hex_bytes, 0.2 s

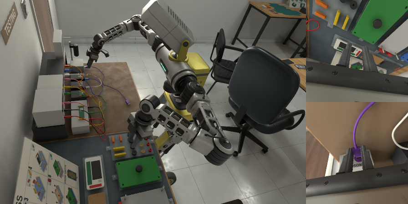R -321 869 1210, -36 93 -11, 28 0 -96, 19. L 25 722 503, -22 97 -14, 54 0 -84, 26. Base. Camera 902, 11 69 72, 99 -15 0

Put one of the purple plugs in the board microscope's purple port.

7DF80280C800800800FFF800800800800800800C46800800800
